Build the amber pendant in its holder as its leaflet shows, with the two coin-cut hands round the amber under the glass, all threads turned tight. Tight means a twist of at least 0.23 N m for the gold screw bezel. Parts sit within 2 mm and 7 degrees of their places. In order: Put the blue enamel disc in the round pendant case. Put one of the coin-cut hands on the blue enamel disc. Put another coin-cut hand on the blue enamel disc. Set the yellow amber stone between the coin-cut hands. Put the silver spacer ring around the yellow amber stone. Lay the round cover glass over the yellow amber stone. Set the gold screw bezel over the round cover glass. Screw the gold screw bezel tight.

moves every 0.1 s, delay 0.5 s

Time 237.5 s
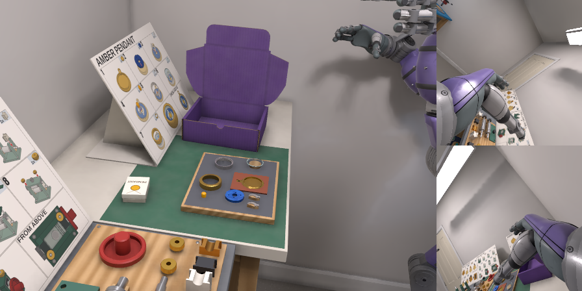C529 R601566529449509415420459543096t515488623i521606624m504606625r487607622e694611520 L561520402401502489489503599096t515512623i521394624m504394625r487393622e618593412

hold
B501501501
B504505503
B509511507
B514517511
B519522514
B522527517
B525531520
B527533522
B530536524
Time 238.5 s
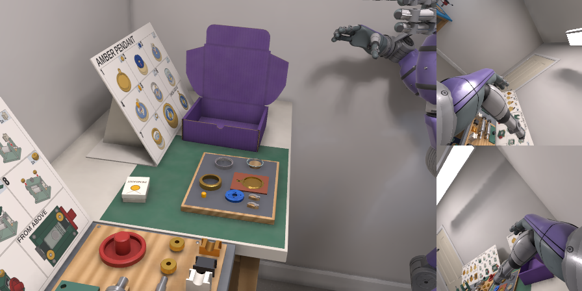C529 R599566527450509414420459543096t515488623i521606624m504606625r487607622e691611518 L561520400401502488488504599096t515512623i521394624m504394625r487393622e616593410

B531538525
B531539525
B532539525
B530537524
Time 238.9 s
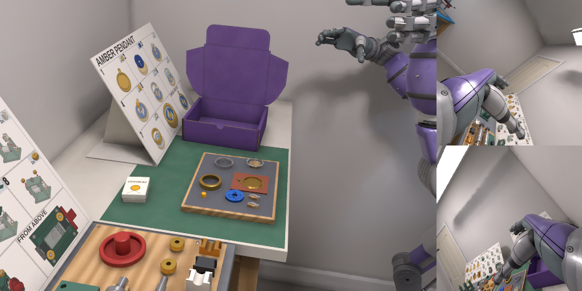C529 R584566514454509412418459539096t515488623i521606624m504606625r487607622e677611510 L552520385401502483483503598096t515512623i521394624m504394625r487393622e608593399

B529535523
B527534522
B525530520
B521526517
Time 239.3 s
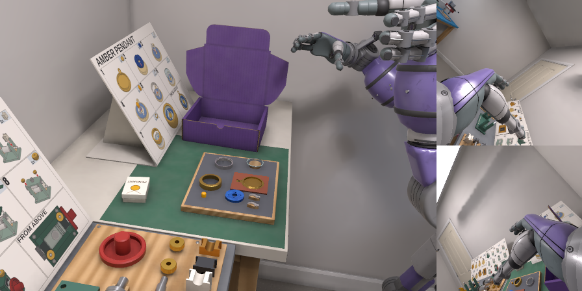C529 R564566494460509409415459533096t515488623i521606624m504606625r487607622e658611497 L541520364403502476476503597096t515512623i521394624m504394625r487393622e596593381

B518521514
B513516510
B508510507
B504505503
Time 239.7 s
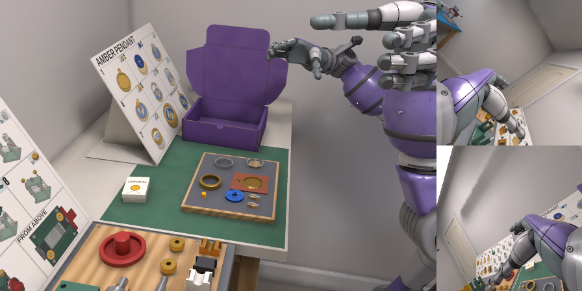C529 R546566474467509406413459527096t515488623i521606624m504606625r487607622e640611483 L533520342405502469469503595096t515512623i521394624m504394625r487393622e586593363

hold
hold
hold
hold
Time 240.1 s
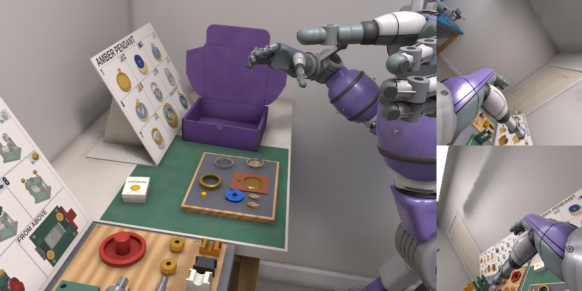C529 R536566460471509405412459523096t515488623i521606624m504606625r487607622e629611474 L528521328406502465465503594096t515512623i521394624m504394625r487393622e581593351

hold
R496507497507501498500e503498514
R491514494516502497500e505495527
R488521491523502495500e500493531
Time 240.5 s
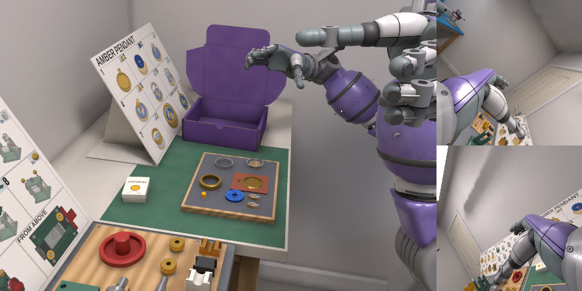C529 R535566459471509405412459523096t515488623i521606624m504606625r487607622e628611472 L528520327406502465465503594096t515512623i521394624m504394625r487393622e580593350

R485524489527502495500e493493525
R483527487529503494500e488494519
R483527486530503494500e484494515
R483528486531503494500e480495510
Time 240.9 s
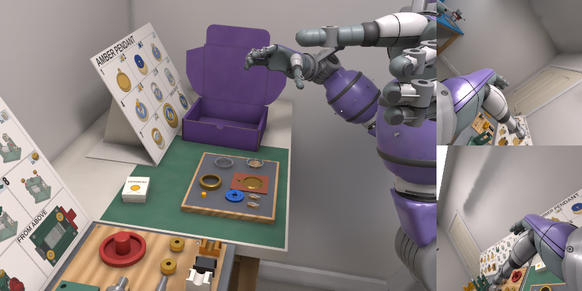C529 R534567458471513405412459522096t515488623i521606624m504606625r487607622e628611474 L528520326406502465465503594096t515512623i521394624m504394625r487393622e580593350

R483528486531503494500
R483528486530504494500
R483529486530504494500
R483529485530503494500
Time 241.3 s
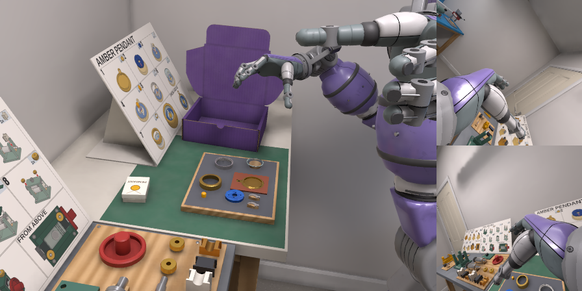C529 R528579454470548417409459509096t515488623i521606624m504606625r487607622e626608485 L528520327406502465465503594096t515512623i521394624m504394625r487393622e580593350

R483529485530503494500
R484526487527503495500
R488521490521502496500
R493512494512501498500
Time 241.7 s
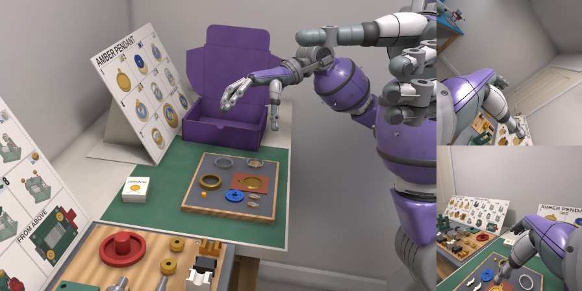C529 R522592449472580448406465496096t515488623i521606624m504606625r487607622e616606488 L528520327406502465465503594096t515512623i521394624m504394625r487393622e580593350

R498504498505501499500
R500500500
hold
hold
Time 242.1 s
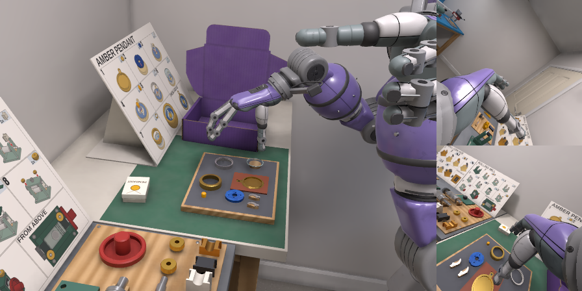C529 R515604444478596486404476488096t515488623i521606624m504606625r487607622e605605483 L527520327406502465465503594096t515512623i521394624m504394625r487393622e580593350

Ri499500500m500493500r500499500
Ri497500500m500467494r500480501
Ri495500500m501445473r501448487
Ri495500500m502449457r502437457
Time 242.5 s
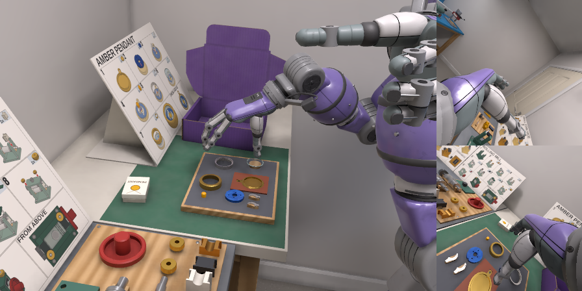C529 R513608443480598498403479487096t515488623i521606624m504606625r487607622e602604481 L528520327406502465465503594096t515512623i521394624m504394625r487393622e580593350

Rm502472461r502458447
Rr502486461
Rm500497492r501499486
Rm500500494r500500495
hold
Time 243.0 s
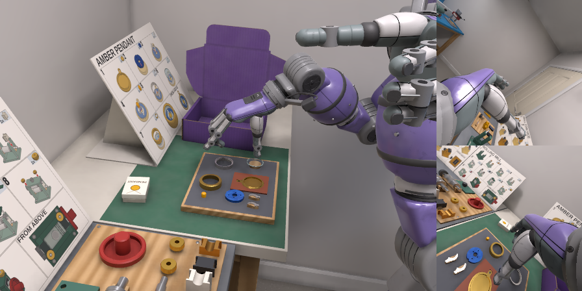C529 R513608443479598497403479487080t515488623i517605624m504560609r488567616e602604481 L528520327406502465465503594096t515512623i521394624m504394625r487393622e580593350

hold
hold
R500505496500494496500t500502501i500492502
R500510491501488492500t500507502i500487502
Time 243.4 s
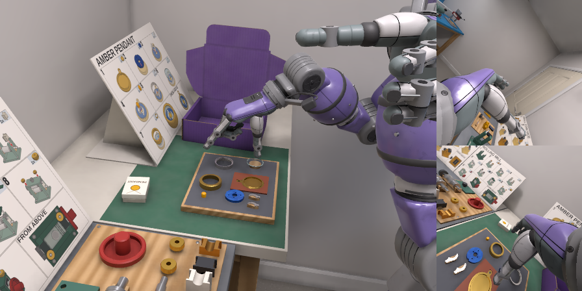C529 R513608443479598497403479487072t515488623i515605624m506543578r490540569e602604481 L528520327406502465465503594096t515512623i521394624m504394625r487393622e580593350

R500519484502486491500t500512501i500484497
R501526478502486491500t500513501i500488494
R502532475502487491500i500490487
R501535476502488492500t500505499i500492487
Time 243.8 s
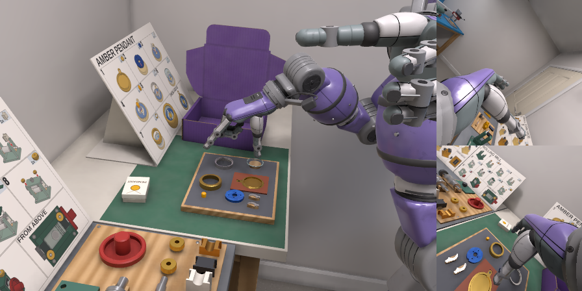C529 R513608443480598497403480486072t515488623i515605624m506544574r490540567e602604481 L528520327406502465465503594096t515512623i521394624m504394625r487393622e580593350

R501531484502492495500t500501497i500496492
R500525493501496498500t500505493i501497495
R500514499t501510485
Rt502515489i501497499r500500499
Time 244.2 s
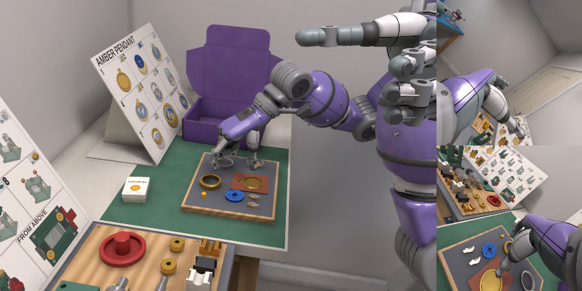C529 R514617436494600498406493467049t515501626i515586621m506544574r490540567e598602481 L527520327406502465465503594096t515512623i521394624m504394625r487393622e580593350

Rt501517499i501490496m500500498r500500498
Rt501521501i503482493m500500497r500500497
Rt499495500i499503500m500500501r500500501
Rt499492492m500500502r500500501
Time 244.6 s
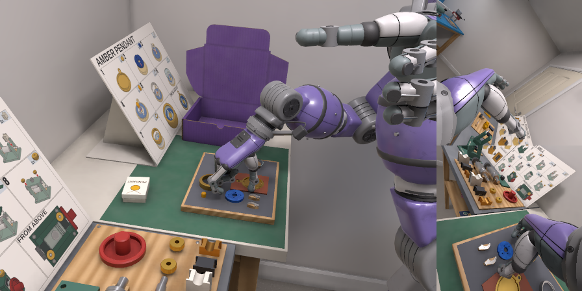C529 R515627430500600500410500457042t515504621i516579609m506544574r490540567e596602478 L528520327406502465465503594096t515512623i521394624m504394625r487393622e580593350

Rt499489492
hold
Rt500499498
Ri500501500
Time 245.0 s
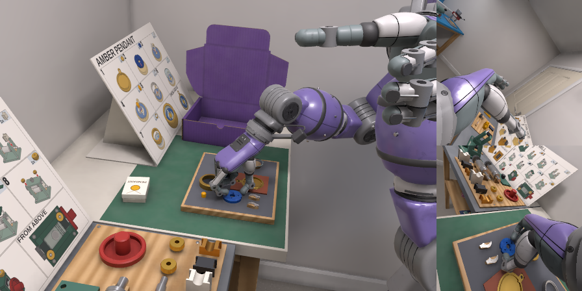C529 R515629430500600500410500457013t517527615i518565604m506544572r490540564e597603478 L527520327406502465465503594096t515512623i521394624m504394625r487393622e580593350

R500499500
R500492500
R499486500
R496489498500498500500
R493496497500496500500
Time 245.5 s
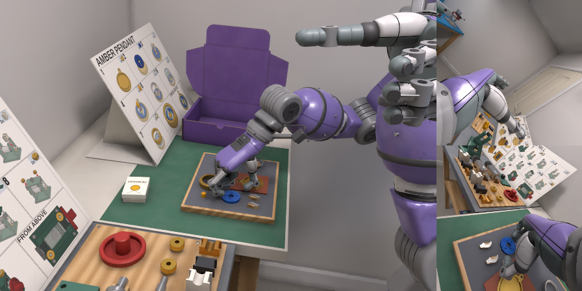C529 R515629430500600500410500457030t516516607i516578608m506544574r490540566e597603478 L528520327406502465465503594096t515512623i521394624m504394625r487393622e580593350

R495507497
R498514499
R500512499
R500504500
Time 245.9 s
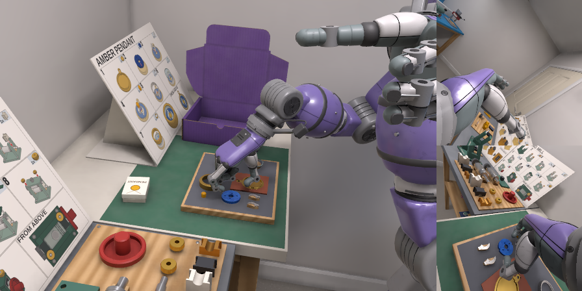C529 R515625430500600500410499457031t516516607i516578608m506544574r490540566e596602478 L528520327406502465465503594096t515512623i521394624m504394625r487393622e580593350

hold
hold
hold
hold
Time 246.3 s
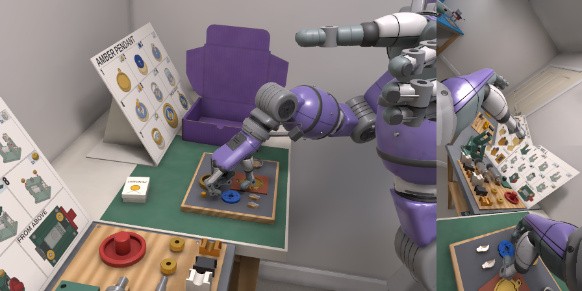C529 R513629429500600500411500454031t516516607i516578608m506544574r490540566e595602478 L527520327406502465465503594096t515512623i521394624m504394625r487393622e580593350

hold
R500503500
R501505500
R501505500
R500504500
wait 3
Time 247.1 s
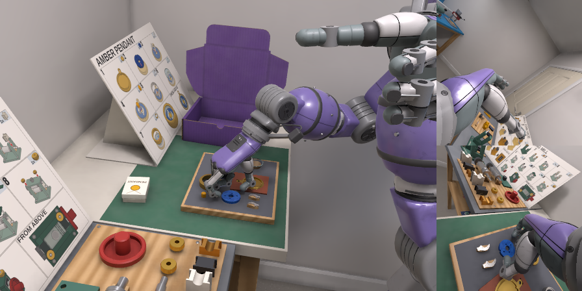C529 R513629429500600500411500454031t516516607i516578608m506544574r490540566e595602478 L528520327406502465465503594096t515512623i521394624m504394625r487393622e580593350

Rt501505499i501495500
hold
Ri501495500
Rt500503500i500495500
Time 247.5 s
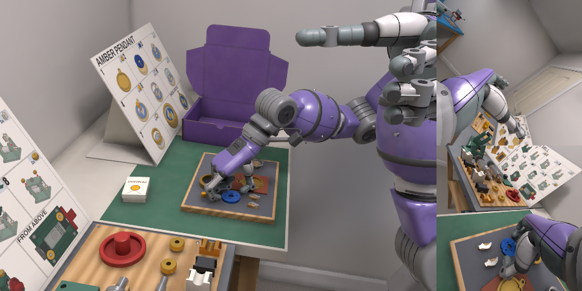C529 R513631429500600500411500454031t516516607i516578608m506544574r490540566e596602478 L528520327406502465465503594096t515512623i521394624m504394625r487393622e580593350

Ri500495500
Rt500500501i500499500
Rt500501500i500498499m500500499
Rt500503499i500497498m500500497r500500497
hold
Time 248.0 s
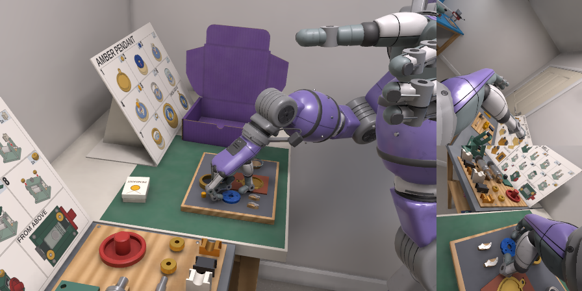C529 R513631429500600500411500454024t516520606i517574608m506544574r490540566e596602478 L528520327406502465465503594096t515512623i521394624m504394625r487393622e580593350

Rt501504499i501495499m500500497r500500497
Rm500500497r500500497
Rm500500497
Rt500504498m500500497r500501497
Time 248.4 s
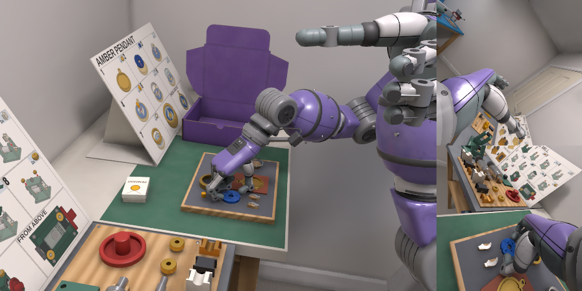C529 R513631429500600500411500454023t516520607i517572608m506544574r490540566e596602478 L528520327406502465465503594096t515512623i521394624m504394625r487393622e580593350

R500500500
R500498500m500500497r500501498
R500497500
R500495500i501494498m500501497r500501498
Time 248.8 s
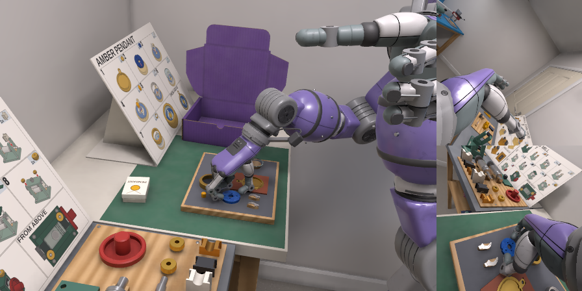C529 R513631429500600500411500454023t517520607i517572608m506544570r490540562e596602478 L528520327406502465465503594096t515512623i521394624m504394625r487393622e580593350

R500491500
R500483500
R506481507500499500500
R516483518500497500500
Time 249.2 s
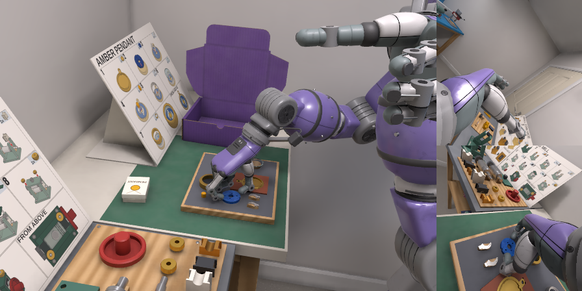C529 R513631429500600500411500454023t517521607i517572608m506544567r490541559e596602478 L528520327406502465465503594096t515512623i521394624m504394625r487393622e580593350

R525491528500494499500
R530499532500492499500
R526508528500492500500
R516516516500495500500
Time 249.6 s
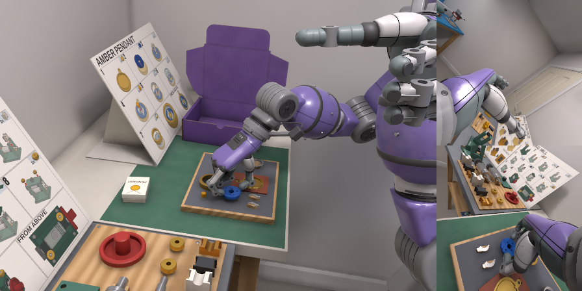C529 R513627429500600500411499454023t517521607i517572608m506545564r490542557e595602478 L528520327406502465465503594096t515512623i521394624m504394625r487393622e580593350

R507517508500497499500
hold
R500502501
hold
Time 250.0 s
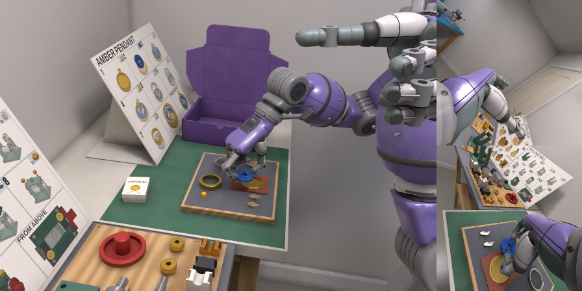C529 R522622440500600500415500448023t517521607i517572608m506545564r490542557e601601489 L527520327406502465465503594096t515512623i521394624m504394625r487393622e580593350

hold
hold
hold
hold
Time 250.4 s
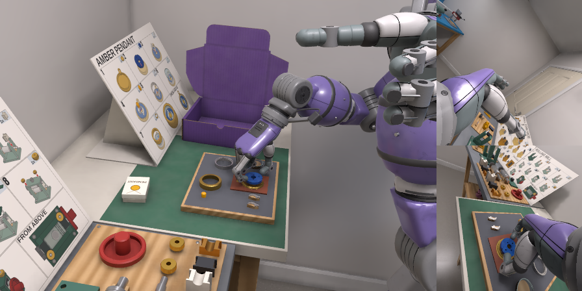C529 R526628444500600500418500443023t517521607i517572608m506545564r490542557e607601493 L528520326406502465465503594096t515512623i521394624m504394625r487393622e580593350

R500502500
R500504500
R500504500500499500500
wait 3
R501499500
R501498500
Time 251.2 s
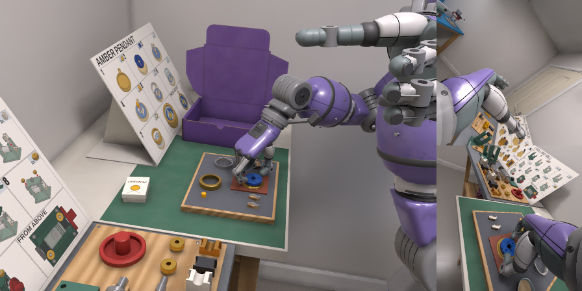C529 R526629444500600500418500443023t517521607i517572608m506545564r490542557e607601493 L528520327406502465465503594096t515512623i521394624m504394625r487393622e580593350

hold
R500500500
R500501500
R500502500
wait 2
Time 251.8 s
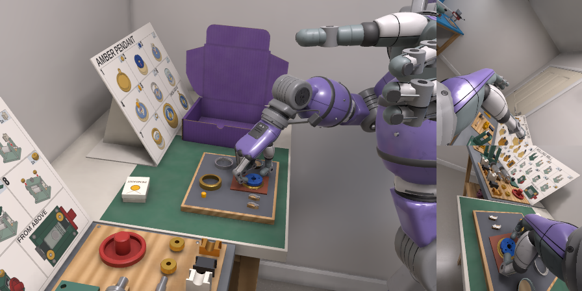C529 R526628444500600500418500443023t517521607i517572608m506545564r490542557e607601493 L528520327406502465465503594096t515512623i521394624m504394625r487393622e580593350

hold
hold
R500501500
R500502500
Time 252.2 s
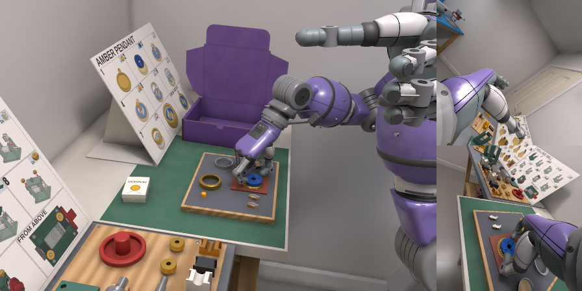C529 R526629444500600500418500443023t517521607i517572608m506545564r490542557e607601493 L528520327406502465465503594096t515512623i521394624m504394625r487393622e580593350

R500503500
R500503500
R500503500
hold
R500502500
R500500500
hold
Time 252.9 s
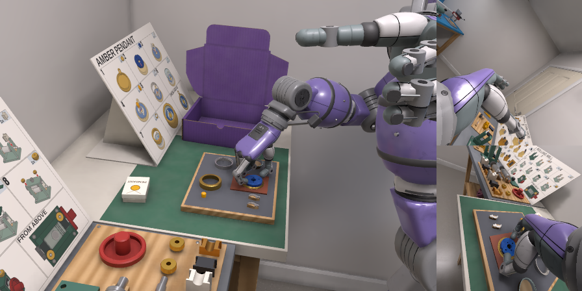C529 R526629444500600500418500443023t517521607i517572608m506545564r490542557e608602493 L528520327406502465465503594096t515512623i521394624m504394625r487393622e580593350

hold
hold
hold
hold
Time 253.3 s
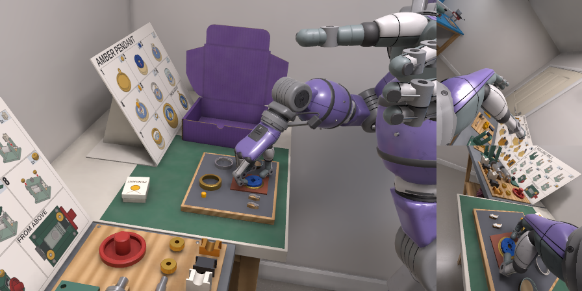C529 R526630444500600500418500443023t517521606i517572608m506545564r490542557e608602493 L528520327406502465465503594096t515512623i521394624m504394625r487393622e580593350

R500500500500501500500t499503499r500501500
R500500499500504500500
hold
R499501499500499500500
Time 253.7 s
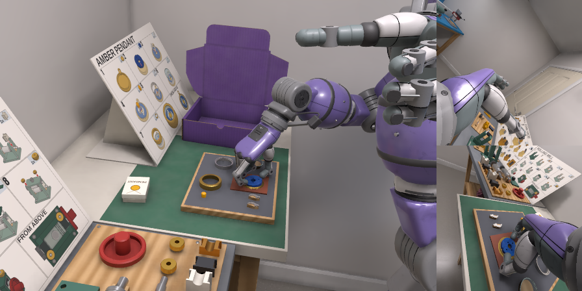C529 R526630444500600500418500443023t517521606i517572608m506545564r490542557e608602493 L528520327406502465465503594096t515512623i521394624m504394625r487393622e580593350

R499501500500495500500
R499501501500494500500
hold
R500501501500501500500
R501501502500504500500
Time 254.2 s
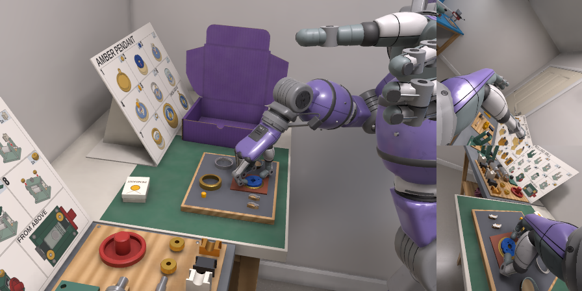C529 R526630444500600500416500446023t516521606i517572608m506545564r490543557e608602493 L528520327406502465465503594096t515512623i521394624m504394625r487393622e580593350

R502501502500506500500
hold
R502501501500499500500
R502501500501496500500
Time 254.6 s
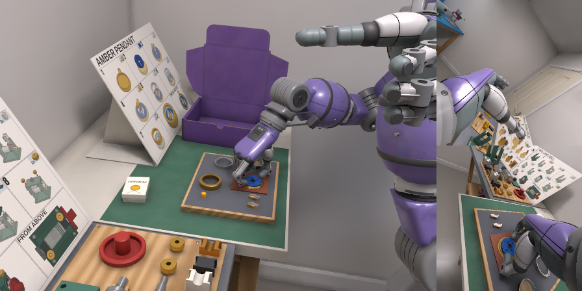C529 R526630444500600500420500440023t517521607i517572608m506545564r490543557e607601494 L528520327406502465465503594096t515512623i521394624m504394625r487393622e580593350

R502501500501494500500
R501501499
R501501499500501500500
R501501499500503500500
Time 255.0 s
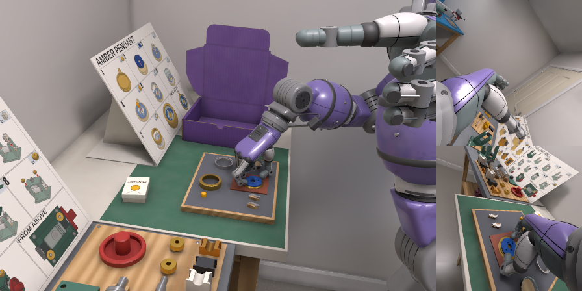C529 R526630444500600499416500445023t516521606i517572608m506545564r490543557e609602493 L527520326406502465465503594096t515512623i521394624m504394625r487393622e580593350

R500501500
hold
hold
R500500500t500502500i500496499
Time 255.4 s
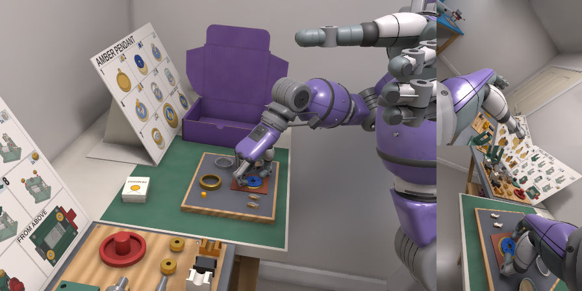C529 R526630444500600500420500440023t516521606i517573608m506545564r490543557e608601494 L527520327406502465465503594096t515512623i521394624m504394625r487393622e580593350

R500501500t500501500i500499500
Rt500499500i500501500
Rt500498500i500502500
Rt499497500i500503500
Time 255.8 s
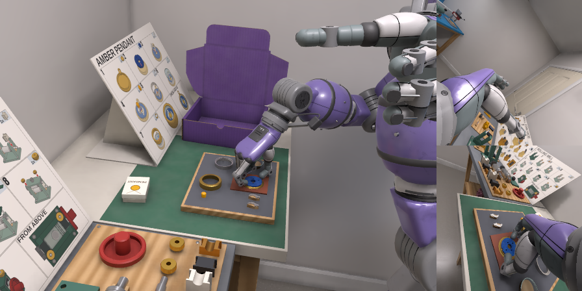C529 R526630444499600500418499442023t516521606i517572608m506545564r490543557e608602494 L528520327406502465465503594096t515512623i521394624m504394625r487393622e580593350

Rt499497500i499504500
Rt500496500i499507500m500499503r500499503
Rm500499506r500499505
Ri500502500m500499507r500499505
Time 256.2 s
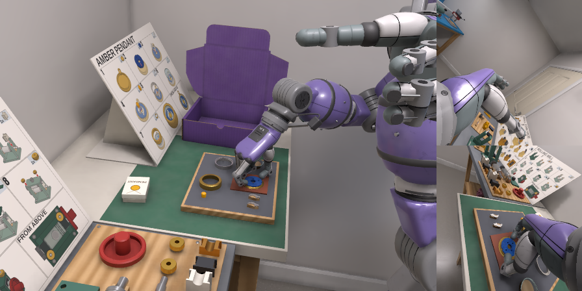C529 R526630444499600500418500442023t516520607i517572608m506545564r490543557e608602494 L528520327406502465465503594096t515512623i521394624m504394625r487393622e580593350

Rm500500506r500499505
Ri500499500m500500504r500499504
Rm500500503
R500499500
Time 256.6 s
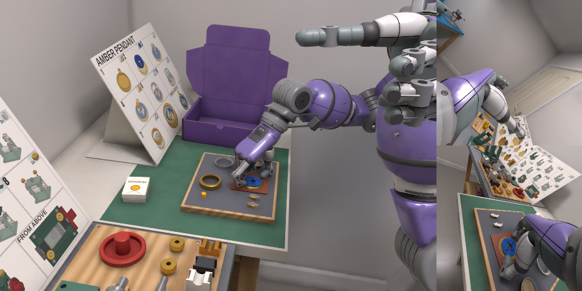C529 R526631444500600500418500442030t515516607i516578608m506544566r490542559e608602494 L527520327406502465465503594096t515512623i521394624m504394625r487393622e580593350

R500498500
R500497501
R500496501r500500501
R500496500
